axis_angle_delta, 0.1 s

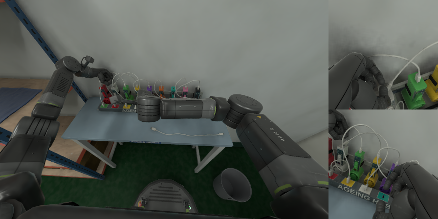R 452 151 187, 22 37 -90, 97 0 24, 12, tips 18 27 107, 18 66 107, 6 43 74, -10 40 66, -21 39 60. L 643 359 169, 0 -47 -88, -100 -1 1, 0, tips 18 -38 105, 19 -55 107, 6 -43 73, -10 -40 65, -21 -39 59. Base. Camera 92 7 580, 65 4 -76, 5 -100 0

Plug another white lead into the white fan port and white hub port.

right position: 0.0 0.0 0.0; gripper: 1.3; thumb: 0.0 0.0 0.0; index: 0.0 0.0 0.0; middle: 0.0 0.0 0.0; little: 0.0 0.0 0.0
left position: -0.1 -0.1 -0.4; thumb: 0.0 0.1 0.1; index: -0.1 -0.3 0.1; middle: 0.0 0.0 0.1; ring: 0.0 -0.1 0.0; little: 0.0 0.0 0.1
base: 0.0 0.0 0.0
